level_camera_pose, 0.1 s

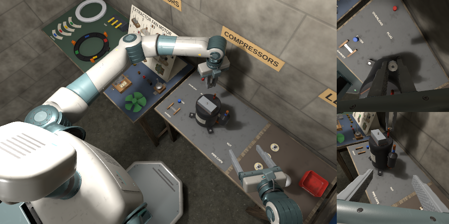R 224 782 159, -12 61 79, 99 0 15, 96. L 130 857 512, 2 100 -2, 95 -1 30, 22. Base. Camera 1068, -9 91 40, 100 10 0
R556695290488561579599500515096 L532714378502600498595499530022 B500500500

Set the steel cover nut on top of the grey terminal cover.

R556695290488561578599500515096 L527701369500600498594500534000
